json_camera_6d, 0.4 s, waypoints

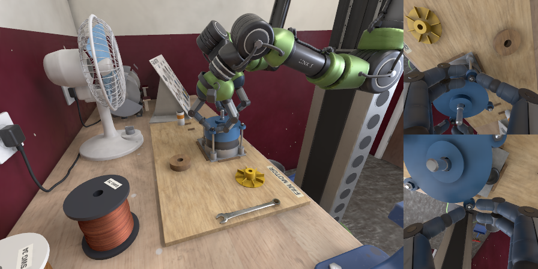R 94 -66 612, 7 91 41, -66 -27 70, 15, tips 0 -17 130, 12 16 131, -12 15 130. L 31 -11 506, -1 89 45, -97 -12 22, 14, tips 0 17 130, 12 -14 130, -12 -15 131. Base. Camera 322, -3 -90 -44
{"right": {"position": [0.094, -0.066, 0.612], "rotation": [-0.748, 0.317, -0.583, -0.660, -0.269, 0.702], "gripper": 0.015, "thumb": [0.000, -0.017, 0.130], "index": [0.012, 0.016, 0.131], "middle": [-0.012, 0.015, 0.130]}, "left": {"position": [0.031, -0.011, 0.506], "rotation": [-0.254, 0.433, -0.865, -0.967, -0.121, 0.223], "gripper": 0.014, "thumb": [0.000, 0.017, 0.130], "index": [0.012, -0.014, 0.130], "middle": [-0.012, -0.015, 0.131]}, "base": [0.000, 0.000, 0.000]}

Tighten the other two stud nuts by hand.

{"right": {"position": [0.094, -0.066, 0.612], "rotation": [-0.690, 0.343, -0.637, -0.719, -0.227, 0.657], "gripper": 0.014, "thumb": [0.000, -0.017, 0.130], "index": [0.012, 0.016, 0.130], "middle": [-0.012, 0.014, 0.131]}, "left": {"position": [0.031, -0.010, 0.506], "rotation": [-0.175, 0.433, -0.884, -0.984, -0.100, 0.146], "gripper": 0.013, "thumb": [0.000, 0.016, 0.130], "index": [0.012, -0.014, 0.130], "middle": [-0.012, -0.015, 0.131]}, "base": [0.000, 0.000, 0.000]}
